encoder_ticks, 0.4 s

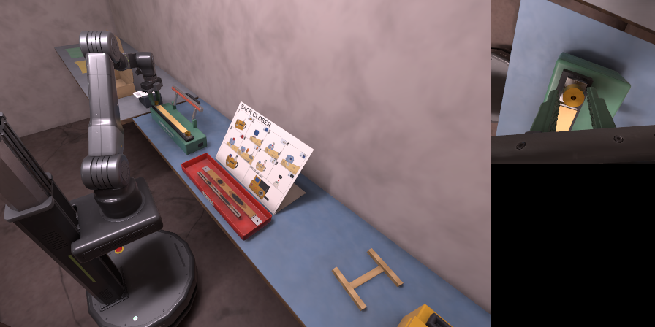R joints -67 51 57 0 72 -56, 368 557 118, 0 0 -100, 84 54 0, 34. Torso joints 412. Base. Camera 142 -732 787, 41 61 -68, 85 -52 4
1288,2630,2693,2052,2867,1407,34,412,0,0,2048

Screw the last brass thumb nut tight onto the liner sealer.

1288,2633,2690,2051,2872,818,34,412,0,0,2048
